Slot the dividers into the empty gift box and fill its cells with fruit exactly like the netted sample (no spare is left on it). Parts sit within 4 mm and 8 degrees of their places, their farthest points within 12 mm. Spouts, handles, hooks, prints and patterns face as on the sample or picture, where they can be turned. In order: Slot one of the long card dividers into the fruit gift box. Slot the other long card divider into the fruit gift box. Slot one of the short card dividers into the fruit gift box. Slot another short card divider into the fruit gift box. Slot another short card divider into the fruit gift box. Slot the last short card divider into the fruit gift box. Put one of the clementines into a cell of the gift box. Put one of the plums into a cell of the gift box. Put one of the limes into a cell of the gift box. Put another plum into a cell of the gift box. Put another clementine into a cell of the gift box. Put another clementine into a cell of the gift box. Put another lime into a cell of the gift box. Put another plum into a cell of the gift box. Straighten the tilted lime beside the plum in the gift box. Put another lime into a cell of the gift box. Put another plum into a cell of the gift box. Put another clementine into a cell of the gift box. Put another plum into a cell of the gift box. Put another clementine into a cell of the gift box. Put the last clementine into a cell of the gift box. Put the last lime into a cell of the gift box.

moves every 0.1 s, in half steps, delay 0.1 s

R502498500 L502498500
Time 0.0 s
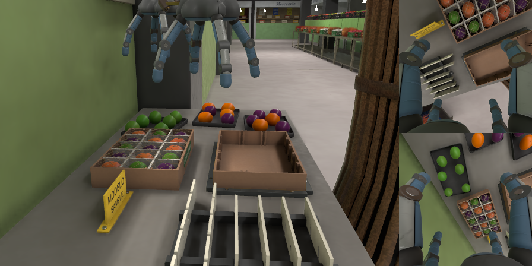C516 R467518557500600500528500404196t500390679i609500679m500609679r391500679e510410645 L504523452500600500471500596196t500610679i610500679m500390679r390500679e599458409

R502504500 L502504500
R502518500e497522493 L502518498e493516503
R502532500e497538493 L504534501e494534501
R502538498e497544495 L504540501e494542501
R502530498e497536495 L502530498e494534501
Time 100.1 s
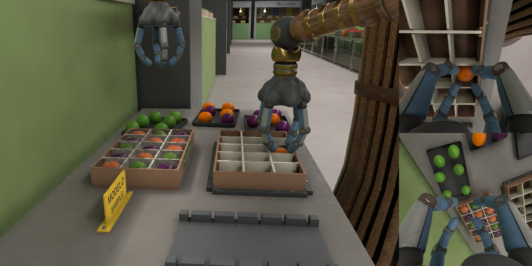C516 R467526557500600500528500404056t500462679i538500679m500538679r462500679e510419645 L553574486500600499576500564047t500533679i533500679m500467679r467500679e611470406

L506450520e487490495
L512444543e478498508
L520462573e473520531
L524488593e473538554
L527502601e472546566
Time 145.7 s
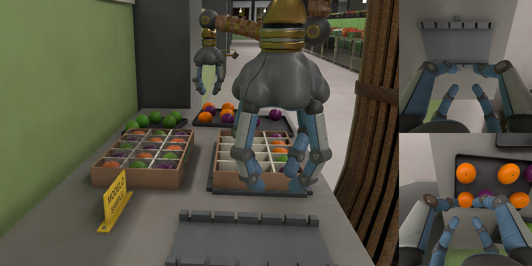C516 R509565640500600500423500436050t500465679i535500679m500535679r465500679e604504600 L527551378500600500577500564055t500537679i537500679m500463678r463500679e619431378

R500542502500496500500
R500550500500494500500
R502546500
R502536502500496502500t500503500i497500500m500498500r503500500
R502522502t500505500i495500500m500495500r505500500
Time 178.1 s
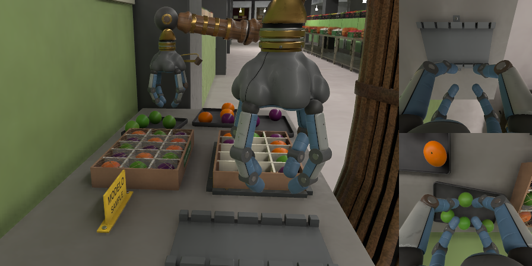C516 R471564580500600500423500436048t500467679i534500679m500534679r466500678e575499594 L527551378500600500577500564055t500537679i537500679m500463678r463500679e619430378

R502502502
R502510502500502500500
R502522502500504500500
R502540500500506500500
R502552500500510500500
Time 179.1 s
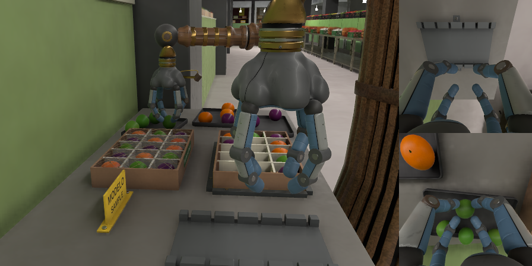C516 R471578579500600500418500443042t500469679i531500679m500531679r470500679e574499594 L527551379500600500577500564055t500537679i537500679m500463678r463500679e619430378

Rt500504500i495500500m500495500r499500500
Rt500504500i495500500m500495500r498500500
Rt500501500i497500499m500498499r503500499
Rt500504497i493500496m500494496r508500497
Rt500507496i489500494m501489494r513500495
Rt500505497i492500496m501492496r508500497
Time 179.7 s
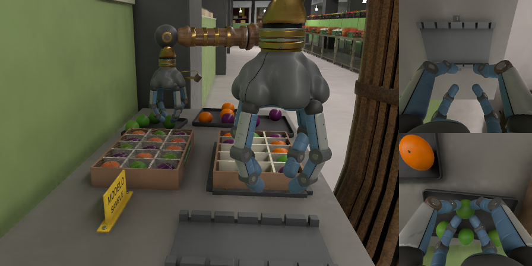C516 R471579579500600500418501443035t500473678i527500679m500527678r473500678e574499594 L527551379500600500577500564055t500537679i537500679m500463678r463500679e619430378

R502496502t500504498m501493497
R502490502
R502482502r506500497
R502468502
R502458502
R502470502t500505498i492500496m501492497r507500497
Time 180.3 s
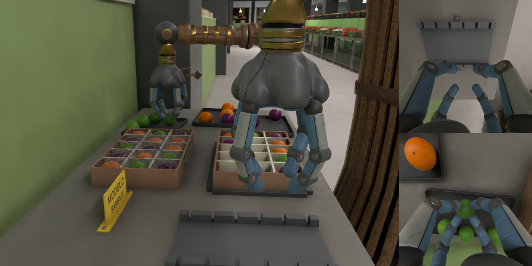C516 R471575579500600500418500443034t500473678i526500679m500526678r474500678e574499594 L527551379500600500577500564055t500537679i537500679m500463678r463500679e619430378

Rt500506497i490500495m501491496r509500496
Rt500507497i489500495m501490495r510500496
hold
R502494502
R502482502
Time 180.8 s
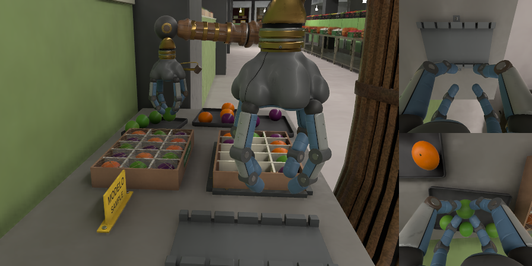C516 R471571579500600500418501443033t500473678i526500678m500526678r474500678e574499594 L527551379500600500577500564055t500537679i537500679m500463678r463500679e619430378

R504468499
R515456476
R529454449
R541470427500498500500
R548490412500496500500
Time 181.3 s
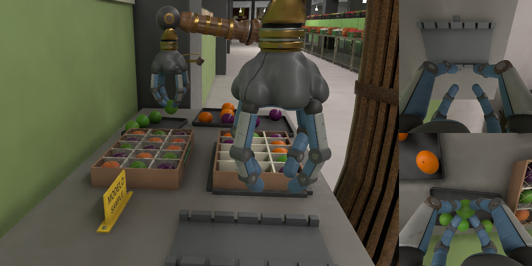C516 R474563574500600500418500443033t500473678i526500678m500526678r474500678e577500593 L527551379501600500577500564055t500537679i537500679m500463678r463500679e619430378

R551500408
R551500408498498500500
R551500408498496500500
R551498408
R551498408498498500500
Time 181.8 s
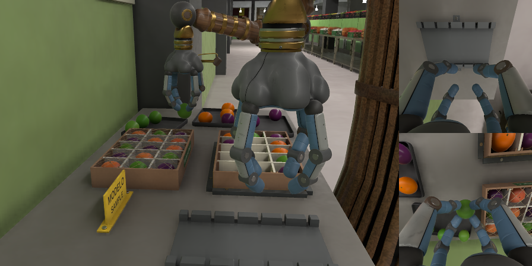C516 R488562549500600501419500441033t500473678i526500678m500526678r474500678e584502589 L527551378500600500577500564055t500537679i537500679m500463678r463500679e619430378

R551500408498496498500
R551500408
R551498408498498500500
R551498408498498500500m501491496r509499496
R551498408498496500500
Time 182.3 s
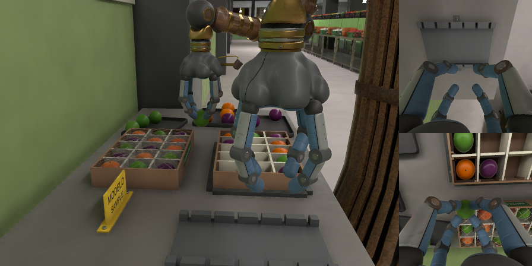C516 R501562523500600501421501439033t500473678i526500678m500526678r474500678e585501585 L527551378501600500577500564055t500537679i537500679m500463678r463500679e619430378

R551498408498496500500
R551498408
R549498410498496500500
R547502420
R531510445
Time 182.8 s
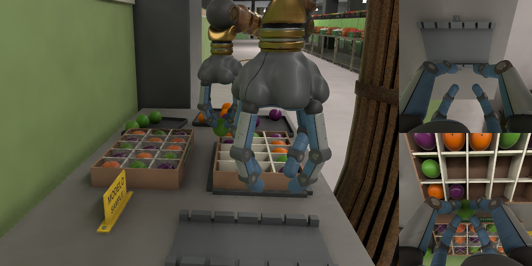C516 R515562497500600501423501437033t500473678i526500678m500526678r474500678e582500577 L527551378500600500577500564055t500537679i537500679m500463678r463500679e619430378

R517520475
R505514495
R502504502
hold
R502498502
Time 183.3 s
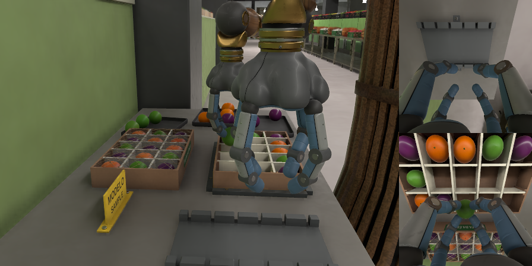C516 R519565489500600500423500436033t500473678i526500678m500526678r474500678e581499574 L527551379500600500577500564055t500537679i537500679m500463678r463500679e619430378

R502500502
R500512502
R500526502
R500532502
R501532504
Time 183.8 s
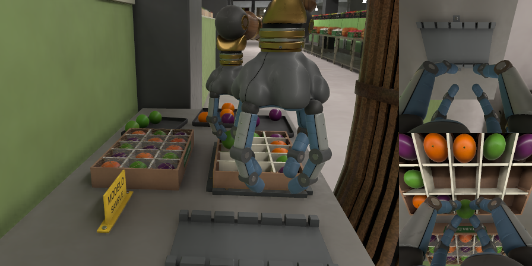C516 R519568489501600500423501436033t500473678i526500678m500526678r474500678e581499574 L527551378500600500577500564055t500537679i537500679m500463678r463500679e619430378

R502522502
R502512502t501505498i492501496m501493497r507499497
Rt500502499i497500499m500498499r502500499
Rt500499500i501500500m500501500r499500500
Rt500499500i501500500m500501500r499500500
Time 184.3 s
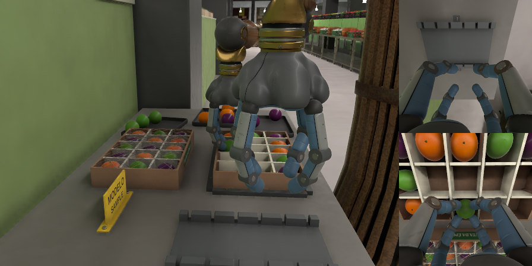C516 R519574489501600500423500436034t500473678i527500679m500526678r474500678e581499574 L527551379500600500577500564055t500537679i537500679m500463678r463500679e619430378

Rt500498500i502500500m500502500r498500500
Rt500497500i503500500m500503500r497500500
Ri504500500m500504500r496500500
hold
Rt500499500
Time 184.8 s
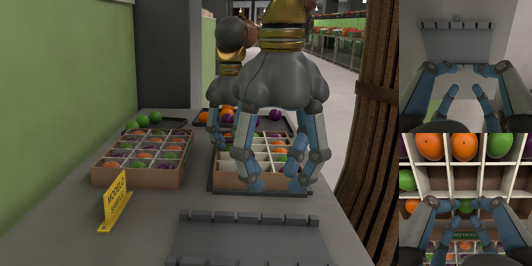C516 R519574489500600500423500436041t500469678i530500679m500530678r471500678e581499574 L527551379500600500577500564055t500537679i537500679m500463678r463500679e619430378

Rr499500500
hold
hold
hold
hold
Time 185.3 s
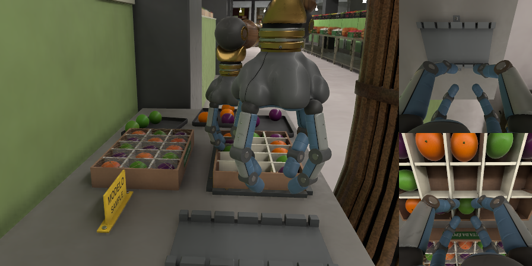C516 R519574489501600500423500436043t500468678i532500679m500531678r469500678e581499574 L527551379500600500577500564055t500537679i537500679m500463678r463500679e619430378

hold
Rm500501500
hold
R502492502
R502478502
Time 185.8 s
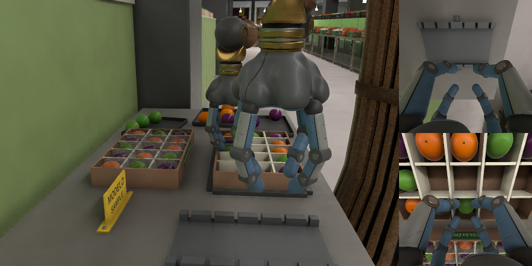C516 R519574489501600500423500436044t500468678i532500679m500532678r469500678e581499574 L527551379500600500577500564055t500537679i537500679m500463678r463500679e619430378

R502460513
R504444533
R506450560
R507474587
R508496604
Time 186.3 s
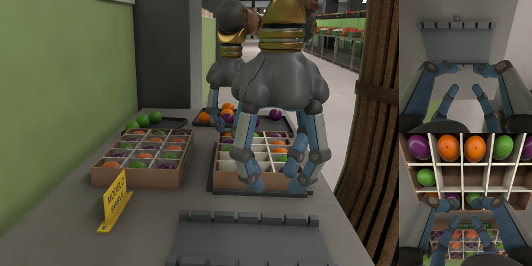C516 R520563498500600499423500436044t500468678i532500679m500532678r469500678e585500578 L527551378500600500577500564055t500537679i537500679m500463678r463500679e619430378

R509502610502500500500
R509504610
R509504608
R509502608
R511502608
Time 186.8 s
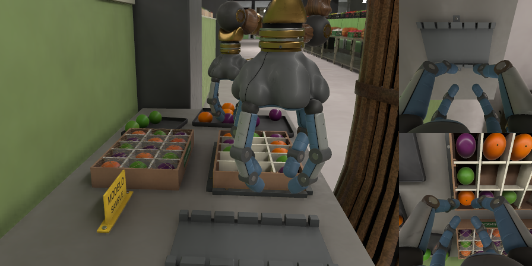C516 R521563527500600499423500436044t500468678i532500679m500532678r469500678e601504591 L527551379500600500577500564055t500537679i537500679m500463678r463500679e619430378

R509502608
R509502608
R509502608
R509504608
R509502608
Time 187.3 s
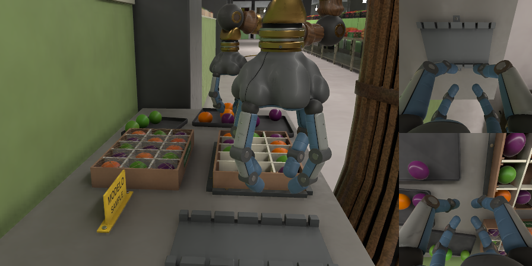C516 R523564555500600499423500436044t500468678i532500679m500532678r469500678e617504599 L527551379500600500577500564055t500537679i537500679m500463678r463500679e619431378

R509502606
R508502604
R508502602
R507500589
R505500564
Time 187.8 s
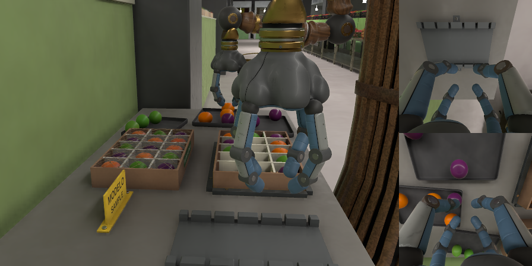C516 R525564583500600500423500436044t500468678i532500679m500532678r469500678e627503602 L527551379500600500577500564055t500537679i537500679m500463678r463500679e619431379

R503500537
R503500515
hold
R502500500
hold
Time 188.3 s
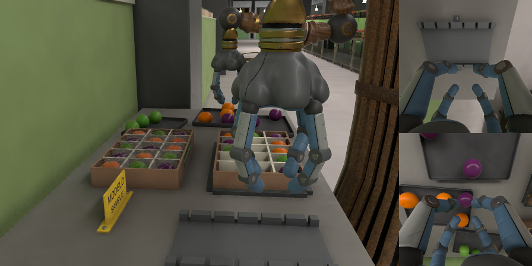C516 R525564590500600500423500436044t500468678i532500679m500532678r469500678e629502603 L527551379500600500577500564055t500537679i537500679m500463678r463500679e619431379

hold
R502512502
R500526502500502500500
R500542502500506500500
R498550502500508500500
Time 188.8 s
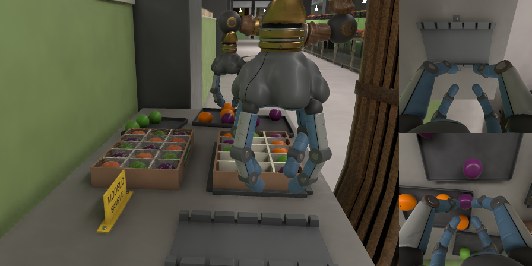C516 R525568590500600500422500437044t500468678i532500679m500532678r469500678e629502603 L527551379500600500577500564055t500537679i537500679m500463678r463500679e619431379

R500548502500508500500
R502536502500506502500t500502500i498500500m500498500r502500500
R504522503t500504500i495500500m500493500r504500500
R502512502m500491500
Rt500504500i495500500m500496500r504500500
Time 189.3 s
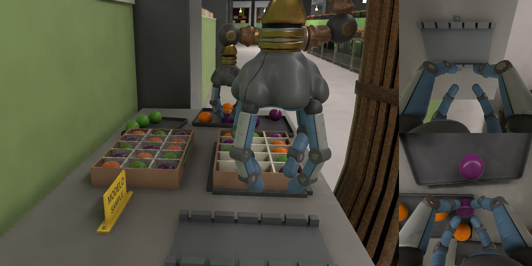C516 R525578590500600500419500441038t500471678i529500679m500529679r471500678e629502602 L527551379500600500577500564055t500537679i537500679m500463678r463500679e619431379

Rt500499500i499500500m500499500r499500500
Rt500503498i495500497m500496497r504500498
Rt500506497i491500495m500491495r508500496
Rt500508496i489500494m500488494r511500495
Rt500507497m500489495
hold
R502498502i490500496
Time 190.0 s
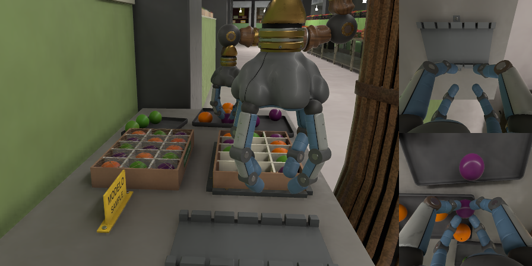C516 R525579590500600500419500441034t500473678i526500678m500526678r473500678e629502602 L527551379500600500577500564055t500537679i537500679m500463678r463500679e619431379

R502492502
R502482502
R502468502
R502458502
R502470502
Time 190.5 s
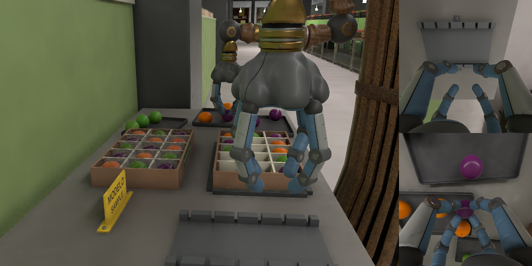C516 R525574590500600500419500441033t500473678i526500678m500526678r473500678e629502603 L527551379500600500577500564055t500537679i537500679m500463678r463500679e619431379

hold
hold
hold
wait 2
R502482502
R501464496
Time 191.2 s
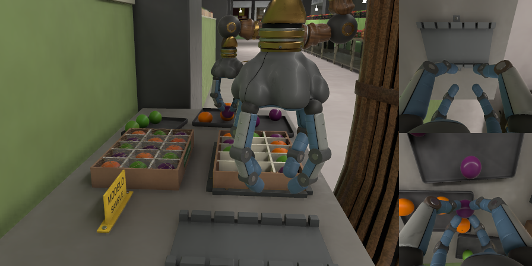C516 R525571590500600500419500441033t500473678i526500678m500526678r473500678e629502603 L527551379500600500577500564055t500537679i537500679m500463678r463500679e619431379

R498454469m501491496
R498456438
R495472413
R491490400498498500500
R493498393
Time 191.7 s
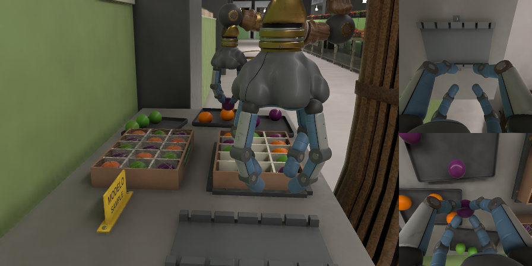C516 R524561577499600501419500441034t500473678i526499678m500526678r473500678e625503602 L527551379500600500577500564055t500537679i537500679m500463678r463500679e619431379

R493500393
R495500393500498500500
R495498395
R495498393498498500500
R493498393
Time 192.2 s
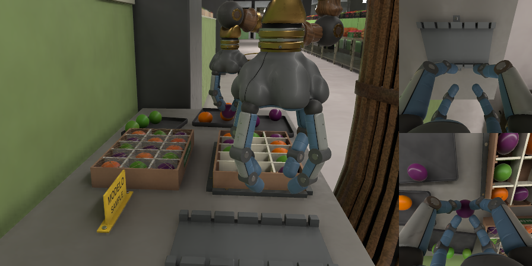C516 R522562548500600501420501440034t500473678i526499678m500526678r473500678e613504597 L527551379500600500577500564055t500537679i537500679m500463678r463500679e619431379

R493498393498498500500
R493498394498496500500
R495498395
R495498395
R495498393496498501500
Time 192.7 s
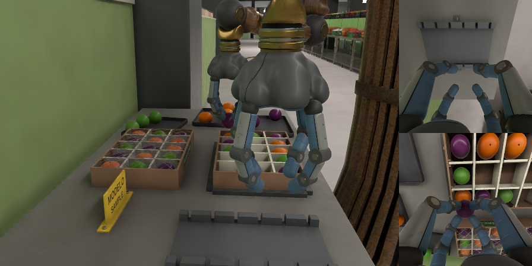C516 R521562518500600501421501438034t500473678i526499678m500526678r473500678e596504588 L527551378501600500577500564055t500537679i537500679m500463678r463500679e619430378

R493498393
R493496393498498500500
R493496394498498500500
R494498397
R495500405496498501500
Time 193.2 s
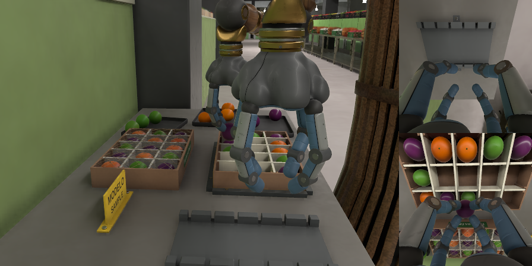C516 R519562488500600501422501437034t500473678i526499678m500526678r473500678e579498572 L527551378500600500577500564055t500537679i537500679m500463678r463500679e619430378

R495510434
R498518469498498500500
R502514492
hold
hold
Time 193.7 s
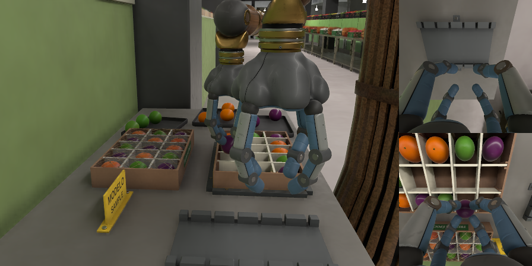C516 R518565472501600501423501436034t500473678i526499678m500526678r473500678e571492562 L527551378500600500577500564055t500537679i537500679m500463678r463500679e619430378

R499498504498500502500
hold
R502502502
R500514502
R500526502
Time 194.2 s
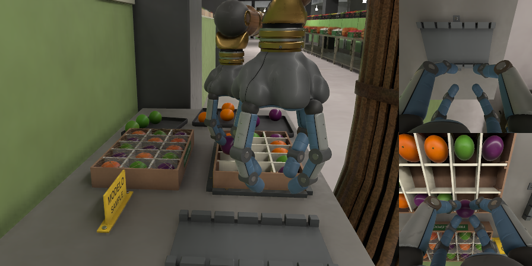C516 R518565472500600500423500436034t500473678i526499678m500526678r473500678e572493562 L527551378500600500577500564055t500537679i537500679m500463678r463500679e619430378

R500532502
R502532502
R502522502
R502512502t500505498i493500497m501493497r507499497
Rt500502499i498500499m500498499r503500499
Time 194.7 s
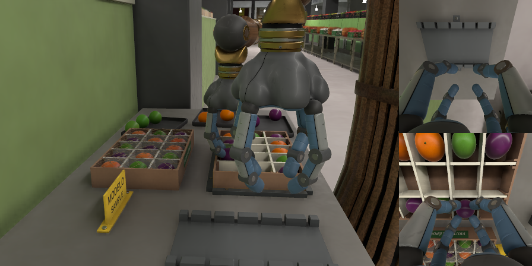C516 R518573472500600500423500436034t500473678i526499678m500526678r473500678e571492562 L527551379500600500577500564055t500537679i537500679m500463678r463500679e619430378

Rt500499500i501500500m500501500r499500500
Rt500499500i501500500m500501500r499500500
Rt500498500i501500500m500501500r498500500
Ri502500500m500503500
Ri503500500r498500500
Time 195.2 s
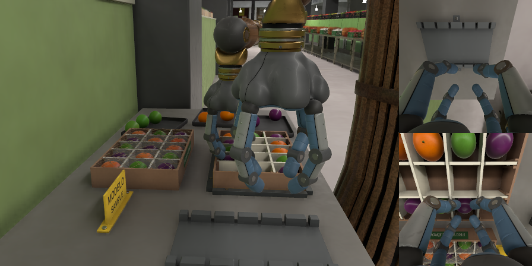C516 R518574472500600500423500436036t500471678i528499678m500527678r472500678e572492562 L527551379500600500577500564055t500537679i537500679m500463678r463500679e619430378

Rt500499500m500503500r498500500
Rt500499501m500502501r498500501
hold
Ri501501501
hold
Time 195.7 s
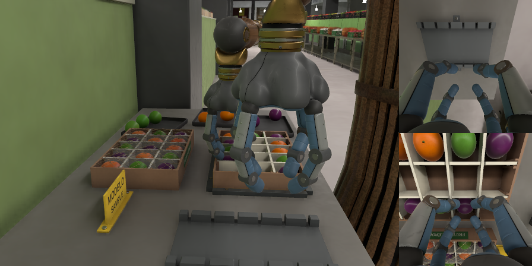C516 R518574472500600500423500436043t500469679i531500679m500531679r469500679e572492562 L527551379500600500577500564055t500537679i537500679m500463678r463500679e619430378

R502496502
R502482502
R502466509
R502450529
R505444556
R508462583
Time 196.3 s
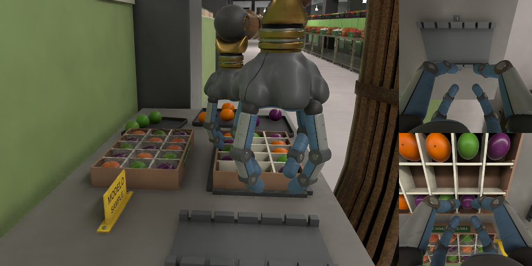C516 R518566476500600500423499436043t500469679i532500679m500531679r469500679e573494564 L527551378500600500577500564055t500537679i537500679m500463678r463500679e619430378

R510488604t500499500i501500500m500501500r499500500
R510502612
R510502614
R508502612
R508502612t500499500m500501500r499500500
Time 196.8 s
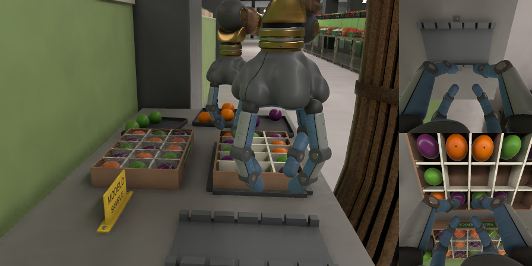C516 R520563503500600499423499436044t500468679i532500679m500532679r468500679e587501581 L527551379500600500577500564055t500537679i537500679m500463678r463500679e619430378

R510502612
R510502614
R510502614
R510502614i501500500m500501500
R510502612
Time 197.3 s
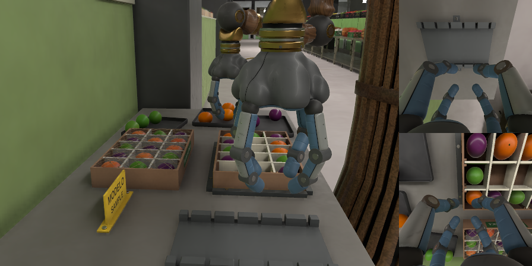C516 R522563533500600499423499436046t500467679i532500679m500533679r467500679e605504593 L527551379500600500577500564055t500537679i537500679m500463678r463500679e619430378

R510502612
R508502612
R508502612t500499500r499500500
R508500612
R510502612
